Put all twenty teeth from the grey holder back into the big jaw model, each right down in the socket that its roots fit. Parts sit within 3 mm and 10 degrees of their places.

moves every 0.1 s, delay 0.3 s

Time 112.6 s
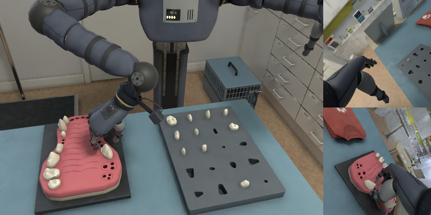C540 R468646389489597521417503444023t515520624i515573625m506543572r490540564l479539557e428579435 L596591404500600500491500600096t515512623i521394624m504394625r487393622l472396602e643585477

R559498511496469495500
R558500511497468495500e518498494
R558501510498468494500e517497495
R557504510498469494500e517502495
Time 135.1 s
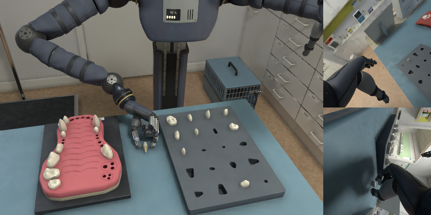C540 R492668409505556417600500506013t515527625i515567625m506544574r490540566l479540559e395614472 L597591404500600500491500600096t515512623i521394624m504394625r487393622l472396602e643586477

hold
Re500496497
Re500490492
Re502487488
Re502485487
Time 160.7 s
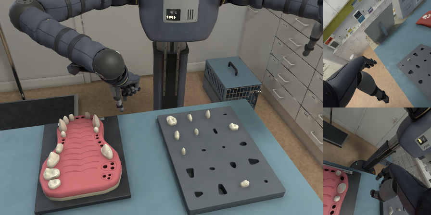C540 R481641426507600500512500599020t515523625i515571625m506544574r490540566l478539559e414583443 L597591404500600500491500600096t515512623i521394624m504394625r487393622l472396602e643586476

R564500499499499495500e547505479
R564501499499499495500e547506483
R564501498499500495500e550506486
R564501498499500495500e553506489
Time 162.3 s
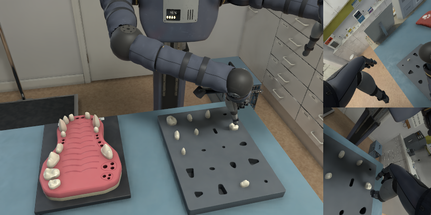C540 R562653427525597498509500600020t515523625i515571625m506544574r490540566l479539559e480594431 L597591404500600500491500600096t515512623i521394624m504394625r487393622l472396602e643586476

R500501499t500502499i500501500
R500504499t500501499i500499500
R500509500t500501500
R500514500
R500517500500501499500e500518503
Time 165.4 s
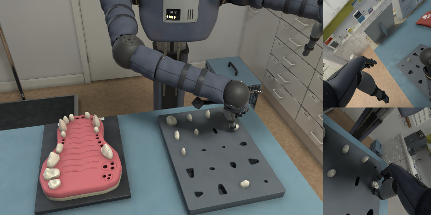C540 R562660427526597498509499600009t515530625i515562626m507544567r490540560l479540554e480601433 L597591404500600500491500600096t515512623i521394624m504394625r487393622l472396602e643586477

R485475492500514500500e469485493
R475479486500523500500e455485493
R468483482501531500500
R464488480501534500500
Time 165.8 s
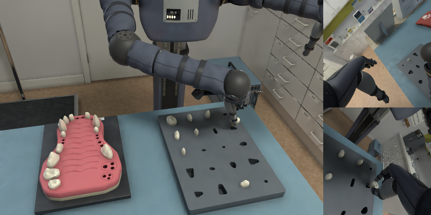C540 R561652426526597497514500599009t515530625i516563626m507544567r490541560l478541554e477598431 L597591404500600500491500600096t515512623i521394624m504394625r487393622l472396602e643585477

R464493480500534500500
R465496480500535500500e448489509
R466497480500535500500e453484511
R466498480500535500500t501507499i501493498e457482513
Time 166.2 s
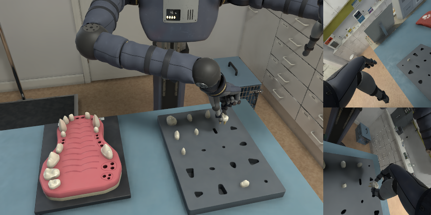C540 R548644418522597487554500584009t515530624i516563626m507544568r490541560l478541554e454592429 L596591404500600500491500600096t515512623i521394624m504394625r487393622l472396602e643586476

R465500480500535500500i501492498m500500499l501500499
R465500479500534500500t501508498i501491497r500501499
R466500479500534500500t501509498m500500498r500501498
R466500479500535500500l500500499
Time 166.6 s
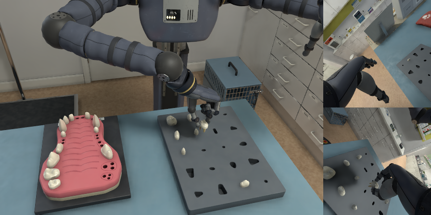C540 R530643407510597476592500538009t515530625i516563626m507544568r490541560l478541554e429584435 L597591404500600500491500600096t515512623i521394624m504394625r487393622l472396602e643586476

R466500479500536500500t501508498i501493498
R466500479500535500500t501507498i501494499
R465499478500535500500t501508498
R465500477500536500500t500509498i501492498e492500505
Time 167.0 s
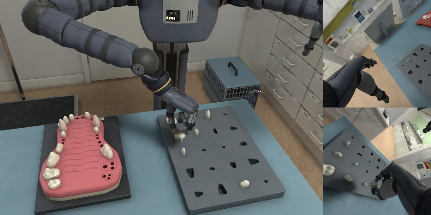C540 R514643397497597474599500486009t515530625i515562625m507544566r490542558l478541553e419578440 L597591404500600500491500600096t515512623i521394624m504394625r487393622l472396602e643586476

R466500478500536500500e497500502
R466500478500535501500i501491497m500500499e500501500
R465501477500535501500r500501499e503502498
R465501476500535500500e506500496
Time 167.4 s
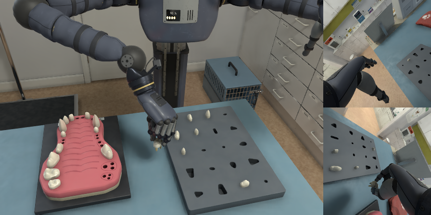C540 R500643388486597479582500442009t516530625i516563626m507544565r490542558l478541553e415578443 L596591404500600500491500600096t515512623i521394624m504394625r487393622l472396602e643586476

R466501478500534500500e507503495
R469501480500531501500e510503493
R474502483501527501500e509502494
R480503487501521501500e509503494
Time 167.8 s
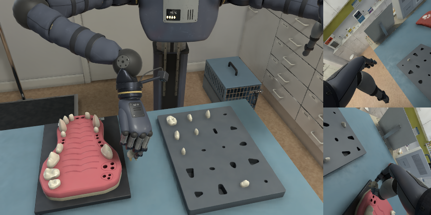C540 R485644378477597489541500409009t515530625i515562626m507544565r490542558l478541553e416578442 L597591404500600500491500600096t515512623i521394624m504394625r487393622l472396602e643586476

R484504490500516501500e508501495
R491506495500509500500t501508498i501493499e506502496
R497507499500503500500t501506498i501495499m500500501r500500501
R499505500m500500502r500499502l501500501
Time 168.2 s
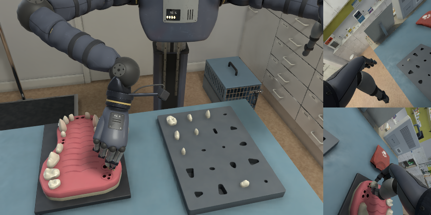C540 R473644371475597500501501400009t515530625i515562625m507544565r490542557l478541553e419580440 L597591404500600500491500600096t515512623i521394624m504394625r487393622l472396602e643585477

R500503500
Rt500506499m500500502l500500501
hold
hold
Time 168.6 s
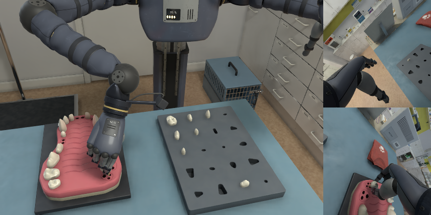C540 R470647369475597502493500400009t515530624i516563626m507544566r490542559l479541553e420581439 L596591404500600500491500600096t515512623i521394624m504394625r487393622l472396602e643585477

R499502500499501501500
R499504500499501502500
R500506500499501502500
R501508500
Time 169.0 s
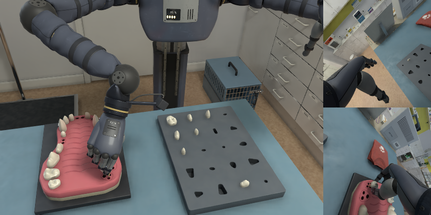C540 R471647369475597502493500400009t515530625i516563626m507544567r490542559l478541554e420581439 L597591404500600500491500600096t515512623i521394624m504394625r487393622l472396602e643585477

R501510500
R500510500
R500509501
R500508501
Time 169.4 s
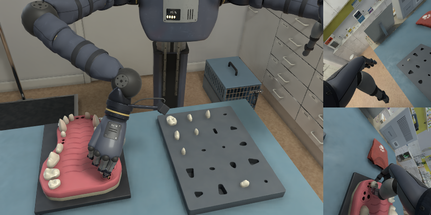C540 R470650369472596501491499400009t515530625i516563626m507544567r490542559l478541554e422583439 L597591404500600500491500600096t515512623i521394624m504394625r487393622l472396602e643585477

R500505500
R500502500
R499502500
hold
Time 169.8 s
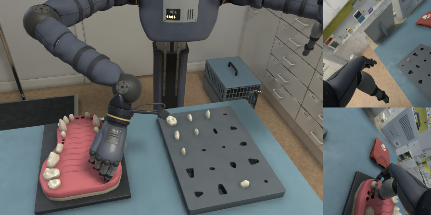C540 R470654369473596501491499400009t515530625i516563626m507544567r490542559l478541554e422585438 L597591404500600500491500600096t515512623i521394624m504394625r487393622l472396602e643585477

Rt502507498i501493498
Rt502508498i501492498
Rt501506499i500494499m500500499
Rt500502500i500498500m500500499
R499501500t500499500i500501500m500500501
R499500500t500498500i500502500m500500501
R499498500t500496500i500504500
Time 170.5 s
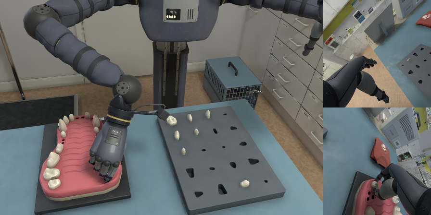C540 R471654369473596501491498400009t515530625i515563626m507544567r490542559l478541554e422585438 L597591404500600500491500600096t515512623i521394624m504394625r487393622l472396602e643585477

R500492500t500495500i500505500
R502487500t500495500i500507500m500500502r500500502l500499502
R513489500500498499500i500504499r500500503l501498503
R526494500500496498500m499500502r500500503e513497492
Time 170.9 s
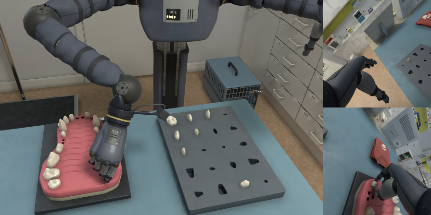C540 R470654369472596501491499400014t514527625i515566626m507544568r490542559l478541554e422584439 L597591404500600500491500600096t515512623i521394624m504394625r487393622l472396602e643585477

R541497500500495497500m499500505l501499502e522498489
R553499500500494495500r500500502l500500502e528501487
R559500500500493494500m500500503r500500502e533503486
R560500500500492494500r500500502e535504487
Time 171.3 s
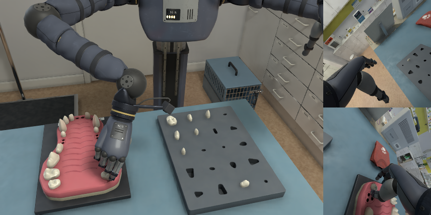C540 R476650369474597500494499400020t514523625i515571625m507544569r490541562l479539557e424583437 L596591404500600500491500600096t515512623i521394624m504394625r487393622l472396602e643586477

R560500500500492494500l501500501
R560499499500493494500r500499501
R560500500501493494500r500499501
R561500500501492495500e542505495
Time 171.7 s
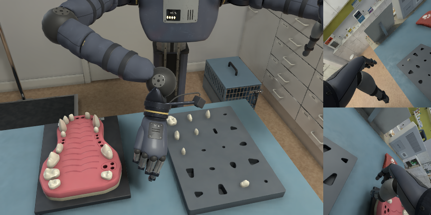C540 R501650369482598498505499400020t514523625i515571625m506544574r490541565l478539559e439584432 L597591404500600500491500600096t515512623i521394624m504394625r487393622l472396602e643586476

R560501500501492495500e544505497
R558501500500493494500e542506500
R552502499500494495500e540507503
R544502499501494496500
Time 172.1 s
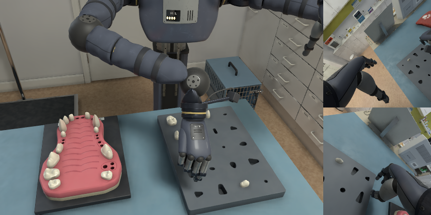C540 R532650370491600499518500402020t514523625i515571625m506544574r490540566l479539559e462588428 L596591404500600500491500600096t515512623i521394624m504394625r487393622l472396602e643586476

R534503500501495496500
R525504499500497497500e519514506
R514506499
R506507500
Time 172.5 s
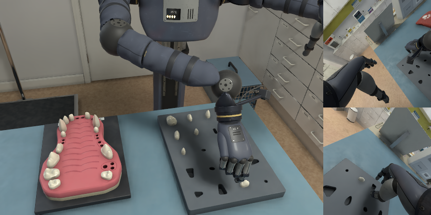C540 R552650370497600500526501403020t514523625i515571625m506544574r490540566l479539559e475590430 L597591404500600500491500600096t515512623i521394624m504394625r487393622l472396602e643585477

R501504500499500499500
hold
hold
hold
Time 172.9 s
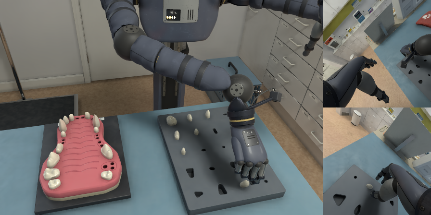C540 R560653370500600500529500404020t514523625i515571625m506544574r490540566l479539559e482595432 L597591404500600500491500600096t515512623i521394624m504394625r487393622l472396602e643586476

R500504500t501506500i500497500
R500508500500499500500i500496500
R500513500i499496500
R500516500t500502499i500499500
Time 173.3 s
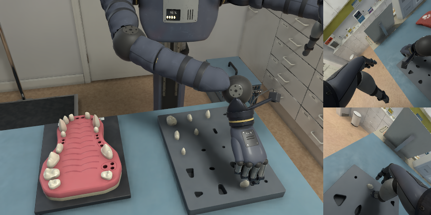C540 R560653370500600500529500404020t514523625i515571625m506544574r490540566l479539559e482595432 L597591404500600500491500600096t515512623i521394624m504394625r487393622l472396602e643586476

R500514500t500506498i500495499m500500499r500500499l500501499
R500511500t499500500i500498500m500500501r500500501l500501500
R500507500t500502500i500497500m500499500r500500499
R500503500t501504499i501495499m500500497r500500497l500500498
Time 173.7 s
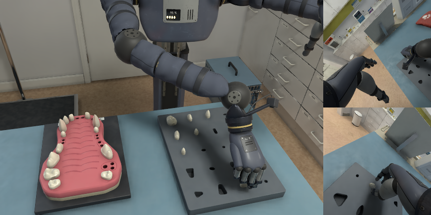C540 R560659370500600500530500404012t515529624i515568625m506544574r490540566l479539559e483598433 L597591404500600500491500600096t515512623i521394624m504394625r487393622l472396602e643586476

Rt500498500i499500500m500500501r500500501l500499500
Rr500500502
Ri499503501m500500502r500500502
R499501500i499503501
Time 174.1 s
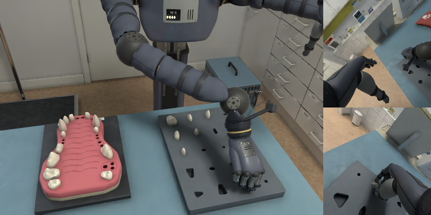C540 R560662370500600500530500404007t515532624i516564625m506543573r490540565l479539559e483600433 L597591404500600500491500600096t515512623i521394624m504394625r487393622l472396602e643586476

Rt500503501i500498501
R499501499501500501500t500504500i500496500
Rt500505500i501495500
Rt500505500i501494500
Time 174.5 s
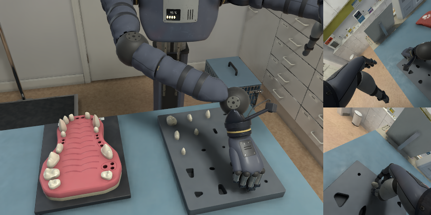C540 R560662370500600500530500404010t515529624i515564625m506543574r490540566l479538559e483600433 L597591404500600500491500600096t515512623i521394624m504394625r487393622l472396602e643586476

Rt500504500i501494500
Rt500502500i501493500
Rt500503499i500495498
Rt501507498i501492497m500500498r500500498l500501499
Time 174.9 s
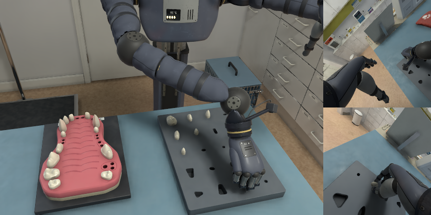C540 R560662370500600500530500404002t515534625i516560626m506543574r490540566l479538559e484599433 L597591404500600500491500600096t515512623i521394624m504394625r487393622l472396602e643586476

Rt501509497m500500497r500500497l501500497
R500500501t501509497i501492497m500500497r500500497l501501497
R500498501m500500497r500500497
R500494500t501508498m500500497r500500497l500500498
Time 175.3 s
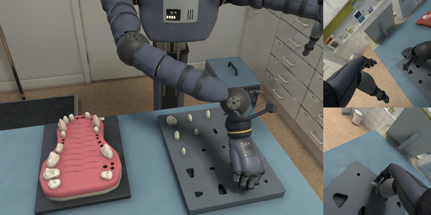C540 R560662370500600500530500404002t515534625i516558626m506543573r490540565l478539558e484599433 L597591404500600500491500600096t515512623i521394624m504394625r487393622l472396602e643586476

R500488500m500500497r500500497l500500498
R500483500
R499480501m500500497r500501498l500501498
R494475502500498500500
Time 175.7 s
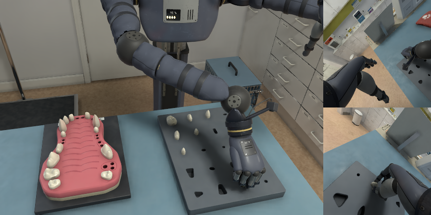C540 R560659370500600501530501404001t515535624i516558626m506544569r490540561l479539555e483598433 L597591404500600500491500600096t515512623i521394624m504394625r487393622l472396602e643586476

R487471504500494500500e475481493
R472470510500488500500m500501498r499501498l500501499
R458471515500482500500
R448478519501478500500
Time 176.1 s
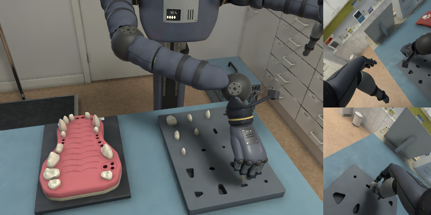C540 R559650370500600500532500405001t515535624i516558626m507544566r490541559l479540553e480595431 L597591404500600500491500600096t515512623i521394624m504394625r487393622l472396602e643586476

R444486521501476500500
R443493521501475500500
R443497521501474500500e437502519
R443499521501474499500e442501523
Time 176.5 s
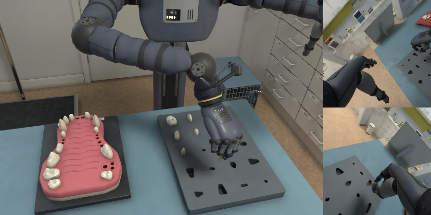C540 R539639377499600500557500418002t515535624i516558626m507545565r490542557l478541552e455588429 L596591404500600500491500600096t515512623i521394624m504394625r487393622l472396602e643586477

R442500521501474499500
R442501522501474500500
R442501522502474500500
R442501521502474500500
